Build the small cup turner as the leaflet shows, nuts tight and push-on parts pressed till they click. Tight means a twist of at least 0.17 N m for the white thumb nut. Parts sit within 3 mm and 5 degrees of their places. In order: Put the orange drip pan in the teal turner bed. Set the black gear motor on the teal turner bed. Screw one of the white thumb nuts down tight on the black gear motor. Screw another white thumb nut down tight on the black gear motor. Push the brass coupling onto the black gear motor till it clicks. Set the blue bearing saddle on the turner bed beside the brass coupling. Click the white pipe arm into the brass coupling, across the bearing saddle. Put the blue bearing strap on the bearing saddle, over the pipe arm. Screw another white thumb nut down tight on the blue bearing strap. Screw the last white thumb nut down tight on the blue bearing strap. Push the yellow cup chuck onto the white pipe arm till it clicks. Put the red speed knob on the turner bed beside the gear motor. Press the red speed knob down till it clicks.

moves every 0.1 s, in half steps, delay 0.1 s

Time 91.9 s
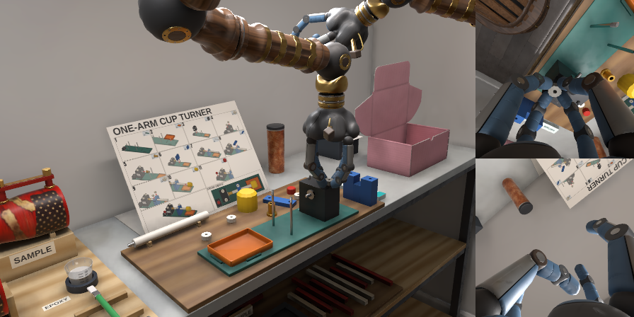C519 R548533557433558547453418533018t500534622i571516684m500572679r423500679e696515511 L550598493499600500410499456019t500519678i519500678m500481678r480500677e474495430

L500496500500602500500
L500496500500602500500e505450536
L500496500500602500500
L500496500500602500500
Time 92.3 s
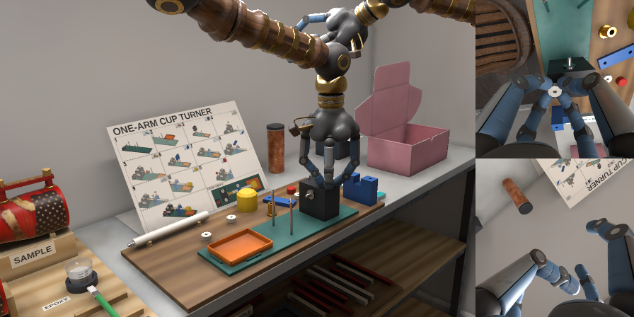C519 R548533557433558547453418533018t500534622i571516684m500572679r423500679e696515512 L550598493499600500408499540019t500519678i519500678m500481678r480500677e474481438

L500496498500602500500e511452532
L500496498500602500500
L500496498500602500500t500490495i486502493m502515492
L500496498500602500500
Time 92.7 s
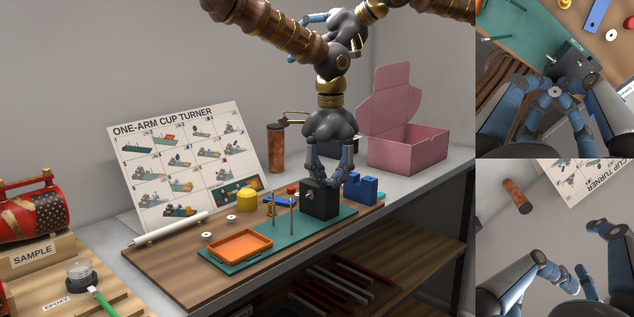C519 R548533557433558547453418533018t500534621i571516684m500572679r423500679e696515512 L550598493499600500454500589019t500519678i519500678m500481678r480500677e476474443

L500496498500602500500e518462527
L500496498498600500500
L500496498498598500500t500491495i489502494m502512493r511498494e519466525
L500496498500598500500t500492495
